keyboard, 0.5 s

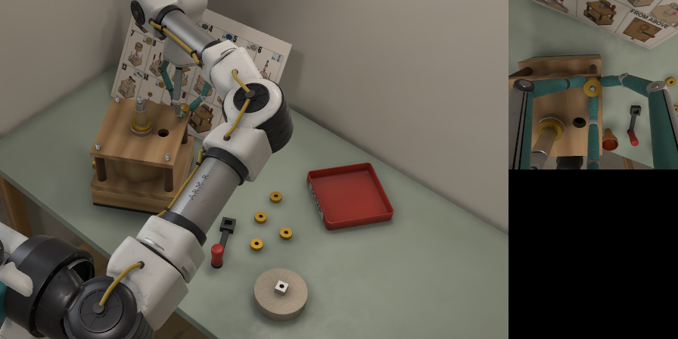R -82 1092 1172, 0 100 0, 76 0 -65, 23, tips 0 -19 198, 15 9 198, -15 9 198. Camera 1272, 5 74 67, 100 -7 0

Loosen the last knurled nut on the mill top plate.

> q50 x15 index 0 -1 -1
